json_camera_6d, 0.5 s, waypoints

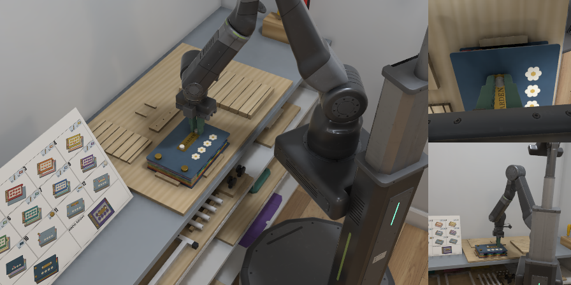R -51 -41 1611, 1 72 69, 85 36 -38, 13. Base. Camera 1961, -1 -72 -69
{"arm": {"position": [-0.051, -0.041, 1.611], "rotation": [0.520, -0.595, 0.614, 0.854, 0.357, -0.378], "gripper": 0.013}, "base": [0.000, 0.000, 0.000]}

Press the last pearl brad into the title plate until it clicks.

{"arm": {"position": [-0.051, -0.041, 1.612], "rotation": [0.520, -0.596, 0.612, 0.854, 0.356, -0.379], "gripper": 0.026}, "base": [0.000, 0.000, 0.000]}
